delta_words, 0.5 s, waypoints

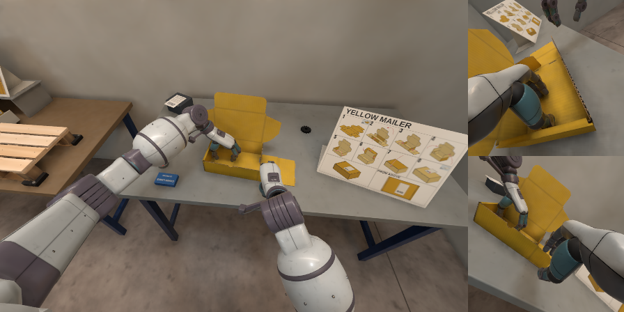R 119 594 384, 7 93 37, 7 -37 93, 45, tips 21 25 153, 30 91 155, 6 90 154. L -44 676 577, -1 100 0, -100 -1 6, 54, tips 21 -20 153, 30 -94 154, 6 -95 154. Base. Head 3 49. Camera 1498, 0 76 66, 100 0 0

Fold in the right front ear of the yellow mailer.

R right 26 down 60 near 8 cw 8 tipleft 3 open 1t500500500i501500500m500499500 L left 2 down 18 tipleft 2 open 4t501500500i500494502m499498502 B500500500
